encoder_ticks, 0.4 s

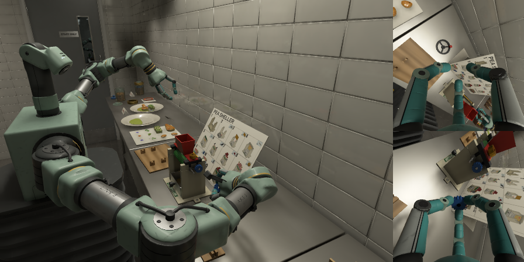R joints 83 65 -89 92 -59 74 146, 491 -241 138, 3 83 -55, 91 21 36, 22, tips 0 -19 145, 17 10 146, -16 10 146. L joints 131 63 -104 108 -113 92 16, 527 330 328, 56 -11 -82, 83 -2 56, 36, tips 0 26 147, 22 -13 147, -22 -13 146. Torso joints 392. Base. Camera 139 -848 618, 38 85 -37, 91 -41 -2
2997,2790,1035,3095,1376,2895,3708,22,0,-19,145,17,10,146,-16,10,146,3537,2766,867,3282,767,3096,2227,36,0,26,147,22,-13,147,-22,-13,146,392,0,0,2048

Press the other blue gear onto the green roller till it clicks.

2807,2779,1109,3166,1671,2759,3706,8,0,0,135,-8,-5,129,10,-3,130,3537,2766,867,3282,767,3096,2227,36,0,25,147,23,-13,147,-22,-13,146,392,0,0,2048
